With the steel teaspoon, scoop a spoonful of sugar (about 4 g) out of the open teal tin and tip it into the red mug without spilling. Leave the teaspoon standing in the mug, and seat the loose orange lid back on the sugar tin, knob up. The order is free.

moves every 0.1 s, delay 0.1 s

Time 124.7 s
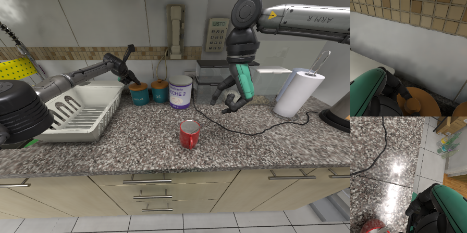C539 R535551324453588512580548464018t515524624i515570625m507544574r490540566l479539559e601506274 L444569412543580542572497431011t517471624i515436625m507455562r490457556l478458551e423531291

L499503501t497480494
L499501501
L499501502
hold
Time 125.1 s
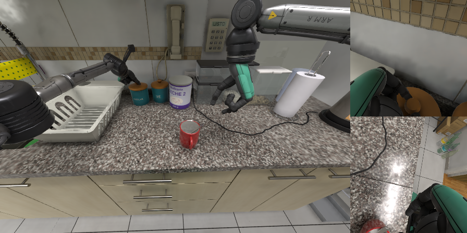C539 R535551324453588512580548464018t515524624i515570625m507544574r490540566l479539559e601506274 L444569412543580542572497431011t517471624i515436625m507455562r490457556l478458551e423531291

L499499503
L499499502
L500501502
L500502501
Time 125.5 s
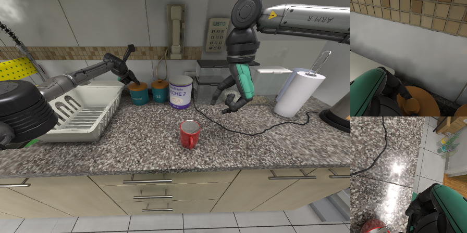C539 R535551324453588512580548464018t515524624i515570625m507544574r490540566l479539559e601506274 L444569413543580541572497431010t513471624i515436625m507455562r490457556l478458551e425532291

L500503500
L500504500
hold
hold
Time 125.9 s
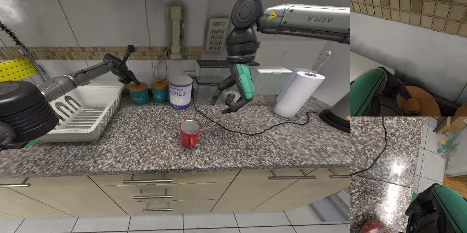C539 R535551324453588512580548464018t515524624i515570625m507544574r490540566l479539559e601506274 L444569413543580542572497431010t514471624i515436625m507455562r490457556l478458551e425532292

hold
hold
hold
L500504501
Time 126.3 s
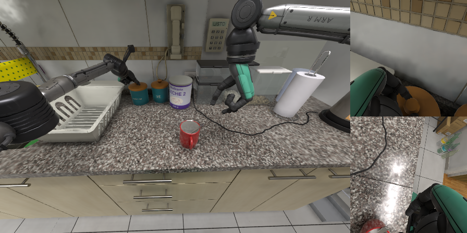C539 R535551324453588512580548464018t515524624i515570625m507544574r490540566l479539559e601506274 L444569413543580542572497431010t514471624i515436625m507455562r490457556l478458551e425532292

L500505501
hold
L501506500
hold
